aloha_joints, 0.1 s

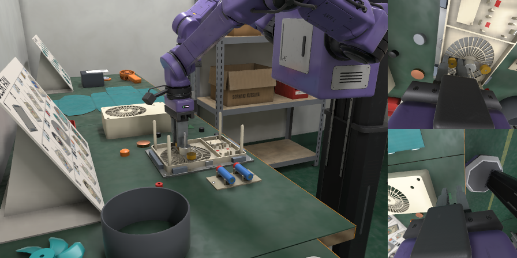R joints 130 51 49 121 82 85 -71, 428 -199 917, 0 0 -100, -97 -26 0, 22. L joints 119 22 44 98 -46 -65 -91, 498 111 836, 0 0 -100, -25 97 0, 22. Torso joints 694. Base. Camera 606 964 1163, -16 -93 -32, -98 17 -1
[2.069, 0.382, 0.771, 1.719, -0.799, -1.142, -1.581, 0.24, 2.263, 0.889, 0.863, 2.110, 1.438, 1.489, -1.241, 0.23, 0.694, 0.000, 0.000, 0.000]

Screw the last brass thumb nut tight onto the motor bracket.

[1.988, 0.460, 0.888, 1.722, -0.877, -1.248, -2.118, 0.18, 2.267, 0.889, 0.864, 2.111, 1.439, 1.493, -1.243, 0.23, 0.693, 0.000, 0.000, 0.000]
